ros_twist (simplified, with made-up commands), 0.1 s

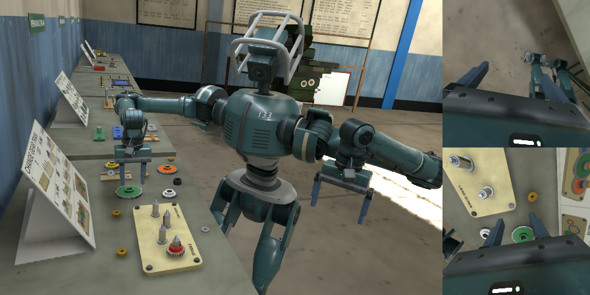R 415 -238 120, 1 1 -100, 82 -57 0, 52. L 272 372 208, -1 0 -100, 0 -100 0, 110. Base. Camera 1049 494 607, -79 -50 -34, -56 82 10

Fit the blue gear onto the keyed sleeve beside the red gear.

right_twist: {linear: {x: -0.064, y: -0.229, z: 0.005}, angular: {x: 0.00, y: 0.02, z: 0.16}}
right_gripper: {position: 0.052}
left_twist: {linear: {x: 0.000, y: 0.000, z: 0.000}, angular: {x: 0.00, y: 0.00, z: 0.00}}
left_gripper: {position: 0.110}
cmd_vel: {linear: {x: 0.000, y: 0.000}, angular: {z: 0.00}}
